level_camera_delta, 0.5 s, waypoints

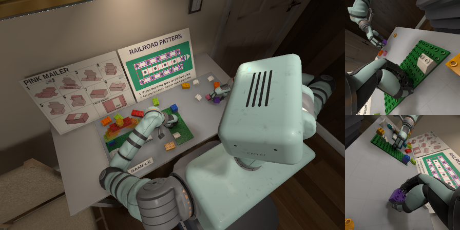R 276 733 540, 0 100 1, -100 0 3, 27, tips 13 18 105, 18 57 105, 4 58 106. L 21 770 392, -4 99 10, -87 1 -50, 24, tips 13 -17 104, 18 -53 104, 3 -53 104. Base. Camera 798, 3 86 51, 100 -4 0

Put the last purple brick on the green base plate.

R499500501500500500485t502524493i500484496m500491497 L500499501499500501503t500501500i500499500m500499500 B500500500
